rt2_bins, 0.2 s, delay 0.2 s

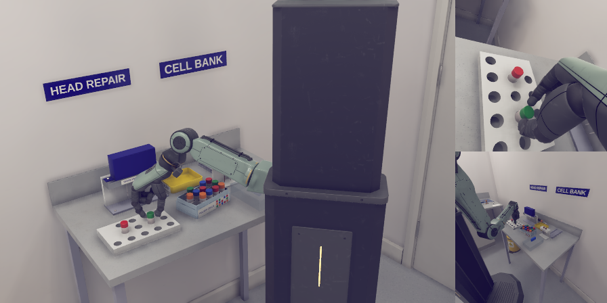R 115 537 62, 0 0 -100, -19 98 0, 15, tips 19 32 148, 20 80 150, 8 52 89, -13 48 80. Base. Camera -1081 -27 821, 89 23 -40, 23 -97 -4

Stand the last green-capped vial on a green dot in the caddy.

0 128 128 128 128 128 128 241 128 133 127 129 124 127 128 128 127 128 128 128 128 128 128
